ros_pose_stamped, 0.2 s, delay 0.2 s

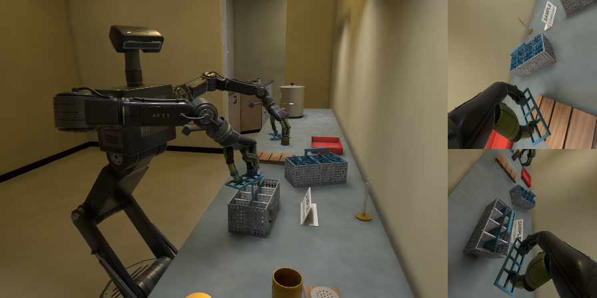R 554 -153 216, 34 -7 -94, 22 97 1, 53, tips 15 12 125, 23 80 126, 6 80 125, -10 43 56, -22 42 51. L 429 577 165, 9 24 -97, -90 43 2, 53, tips 15 -13 124, 23 -81 126, 6 -81 125, -10 -42 56, -22 -41 51. Base. Camera 879 -881 530, -45 84 -29, 88 47 -3
right_pose: {position: {x: 0.5544, y: -0.1529, z: 0.2157}, orientation: {x: 0.111, y: 0.978, z: -0.017, w: 0.174}}
right_gripper: {position: 0.0535}
right_thumb: {thumb_x: 0.0149, thumb_y: 0.0115, thumb_z: 0.1246}
right_index: {index_x: 0.0234, index_y: 0.0800, index_z: 0.1256}
right_middle: {middle_x: 0.0060, middle_y: 0.0800, middle_z: 0.1252}
right_ring: {ring_x: -0.0102, ring_y: 0.0433, ring_z: 0.0558}
right_little: {little_x: -0.0221, little_y: 0.0417, little_z: 0.0508}
left_pose: {position: {x: 0.4293, y: 0.5765, z: 0.1651}, orientation: {x: -0.530, y: 0.838, z: 0.077, w: 0.101}}
left_gripper: {position: 0.0534}
left_thumb: {thumb_x: 0.0149, thumb_y: -0.0128, thumb_z: 0.1245}
left_index: {index_x: 0.0234, index_y: -0.0812, index_z: 0.1255}
left_middle: {middle_x: 0.0062, middle_y: -0.0814, middle_z: 0.1251}
left_ring: {ring_x: -0.0098, ring_y: -0.0419, ring_z: 0.0564}
left_little: {little_x: -0.0217, little_y: -0.0415, little_z: 0.0513}
base: {forward: 0.0000, left: 0.0000, turn_left: 0.000}

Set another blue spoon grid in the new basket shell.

right_pose: {position: {x: 0.5103, y: -0.0601, z: 0.2156}, orientation: {x: 0.039, y: 0.984, z: -0.002, w: 0.171}}
right_gripper: {position: 0.0389}
right_thumb: {thumb_x: 0.0160, thumb_y: 0.0344, thumb_z: 0.1214}
right_index: {index_x: 0.0225, index_y: 0.0693, index_z: 0.1244}
right_middle: {middle_x: 0.0063, middle_y: 0.0687, middle_z: 0.1228}
right_ring: {ring_x: -0.0104, ring_y: 0.0428, ring_z: 0.0560}
right_little: {little_x: -0.0214, little_y: 0.0418, little_z: 0.0514}
left_pose: {position: {x: 0.4431, y: 0.4933, z: 0.1783}, orientation: {x: -0.400, y: 0.909, z: 0.047, w: 0.109}}
left_gripper: {position: 0.0386}
left_thumb: {thumb_x: 0.0161, thumb_y: -0.0357, thumb_z: 0.1205}
left_index: {index_x: 0.0226, index_y: -0.0692, index_z: 0.1244}
left_middle: {middle_x: 0.0055, middle_y: -0.0703, middle_z: 0.1229}
left_ring: {ring_x: -0.0099, ring_y: -0.0423, ring_z: 0.0560}
left_little: {little_x: -0.0214, little_y: -0.0418, little_z: 0.0508}
base: {forward: 0.0000, left: -0.0001, turn_left: 0.000}
